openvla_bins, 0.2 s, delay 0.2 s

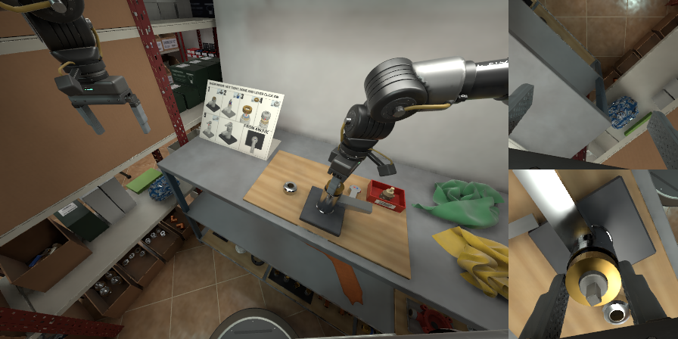R 247 47 515, 0 72 69, -72 49 -50, 48. L -346 -107 448, 0 72 70, -100 3 -3, 110. Base. Camera 543, 0 -72 -70

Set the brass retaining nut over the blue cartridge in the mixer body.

128 128 128 128 128 128 146 128 128 128 128 128 128 255 128 128 128
